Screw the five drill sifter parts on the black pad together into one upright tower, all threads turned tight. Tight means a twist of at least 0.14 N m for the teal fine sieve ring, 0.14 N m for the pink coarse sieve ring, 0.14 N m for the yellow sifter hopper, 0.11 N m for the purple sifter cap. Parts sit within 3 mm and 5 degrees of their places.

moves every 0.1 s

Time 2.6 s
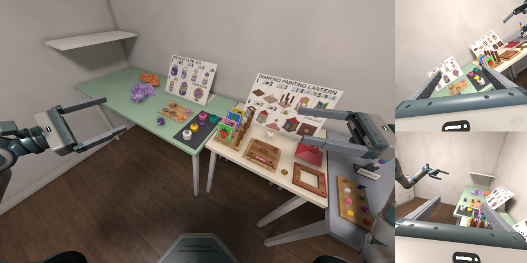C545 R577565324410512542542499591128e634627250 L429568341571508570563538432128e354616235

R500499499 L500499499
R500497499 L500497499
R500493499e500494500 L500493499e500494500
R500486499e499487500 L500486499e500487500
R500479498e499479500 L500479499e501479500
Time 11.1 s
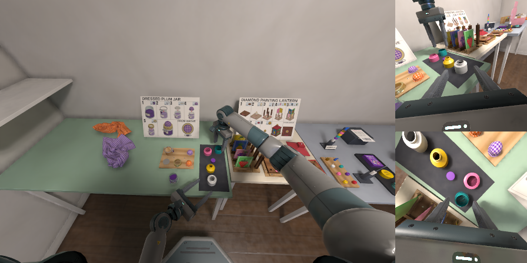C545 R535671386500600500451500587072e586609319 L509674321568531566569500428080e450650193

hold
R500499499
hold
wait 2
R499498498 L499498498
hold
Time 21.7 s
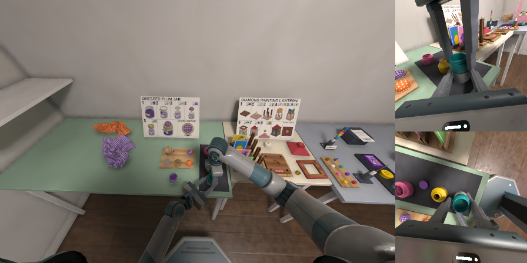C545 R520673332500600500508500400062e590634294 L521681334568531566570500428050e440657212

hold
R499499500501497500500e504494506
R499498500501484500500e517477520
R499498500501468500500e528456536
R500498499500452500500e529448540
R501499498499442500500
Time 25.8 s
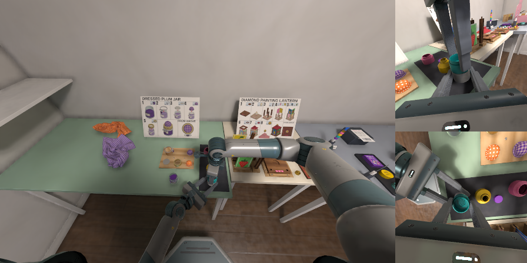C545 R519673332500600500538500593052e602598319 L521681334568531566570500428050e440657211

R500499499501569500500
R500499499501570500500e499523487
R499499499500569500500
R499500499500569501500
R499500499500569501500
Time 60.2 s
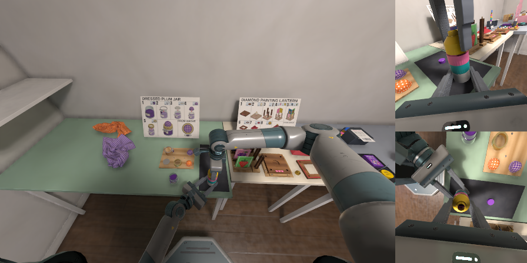C545 R520661332500600500517500599051e603585325 L521681334568531566570500428050e440657211

R500499499500568501500
R500499499500567500500e500517493
R500499499500568500500
R499499499500568500500
R499499499500568500500
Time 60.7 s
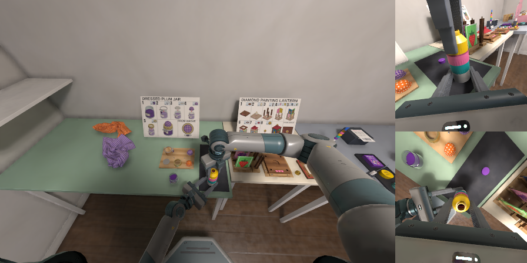C545 R520661332500600500593500537051e603593321 L521681334568531566570500428050e441657211

R499499500500568500500
R500499500500568501500
R500499499500564500500
R500499499500557500500
R499499499500551500500e497513494
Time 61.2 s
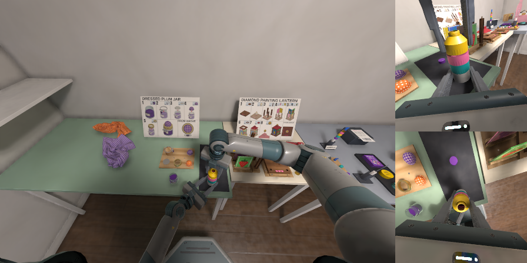C545 R520662332500600500584500446051e602603316 L521681334568531566570500428050e441657211

R499499500501547500500e500501499
R499499500501547500500e500500500
R499499499500547500500
R499499499500539501507
hold
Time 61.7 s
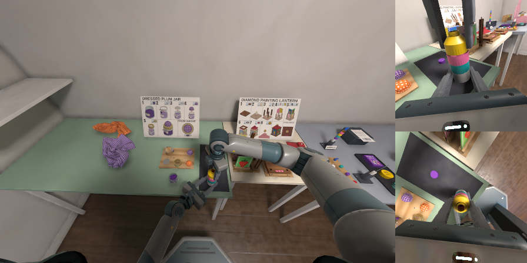C545 R520661332500600500535500406052e601606315 L521681334569531566569500428050e439657212

R499500499500510500500
hold
hold
hold
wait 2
R499499499500507500500
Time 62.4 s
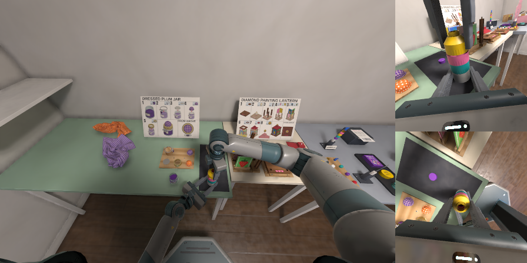C545 R520661332500600500530500405051e601607314 L521681334568531566570500428050e440657212

R499499499500513500500
R499499499500516500500
R500500499501514500500
hold
hold
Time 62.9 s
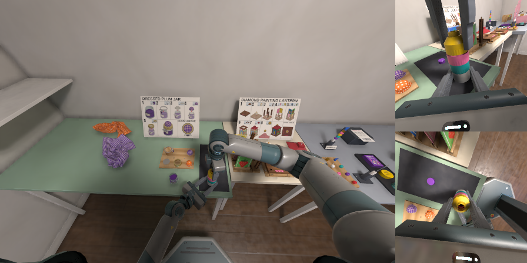C545 R520661332500600500515500401052e600609313 L521681334569531566569500428050e439657212

hold
hold
R499499500500502500518
hold
hold
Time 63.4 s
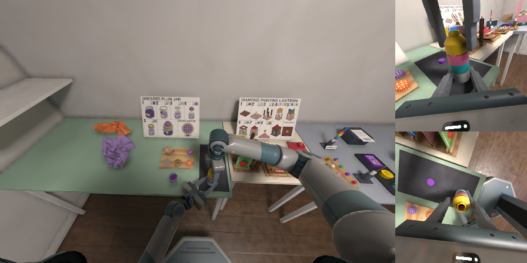C545 R520661332500600500513500401070e600609313 L521681334568531566570500428050e440657212

hold
R500496499500495500500
R500491499500486500500
R500482499500473500500
R500473499500459500500
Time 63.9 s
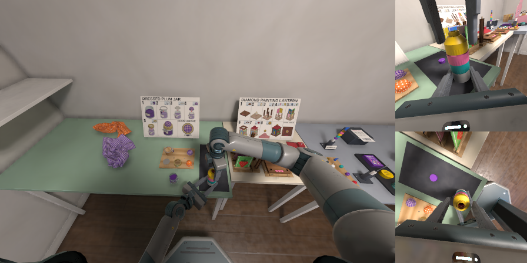C545 R520658332500600500533500405070e601607315 L521681334568531566570500428050e440657211

R500469502500448500500e505465519
R500469507500442500500
R502476517500440500500e507450521
R503485530500439500500e508433524
R505494540500440500497e505424524
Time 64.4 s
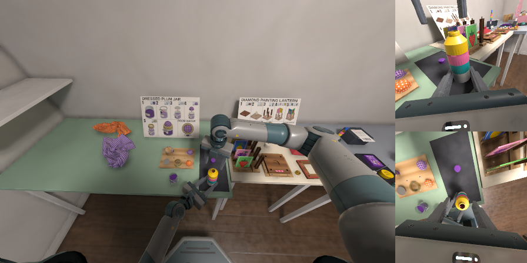C545 R520648340500600500594500465068e603587324 L521681334568531566570500428050e440657212

R507501543500441500500e501442517
R507508541500443500493
R506519537500442501500
R505528533500442501493
R504534531501441501500
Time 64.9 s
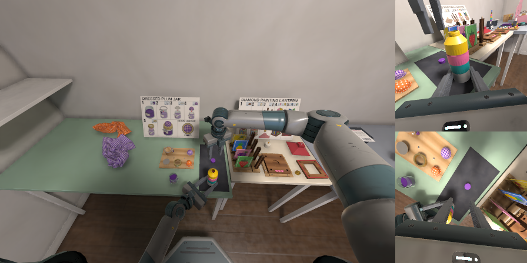C545 R523655357500600499587500549053e602573328 L521681334568531566570500428050e440657211

R503536528501443500495
R503536525501448500500
R502533521501456500500
R502525514501471500500
R500516506501485500500
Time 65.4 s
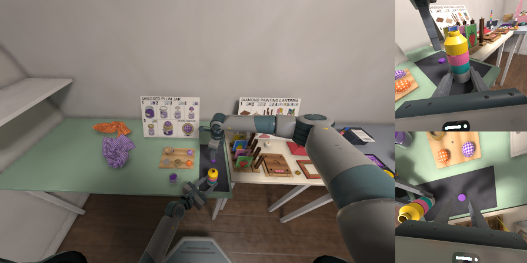C545 R524669366500600499539501592048e597578329 L521681333568531566570500428050e440657211

R500508502
hold
R500500499
hold
hold
R500508499
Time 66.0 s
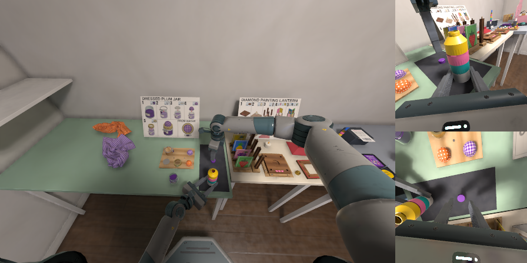C545 R525671366500600500537500593048e597579329 L521681334568531566570500428050e440657211

R500519499e495509499
R499529498e493514498
R499532498
R499527498
R499519499
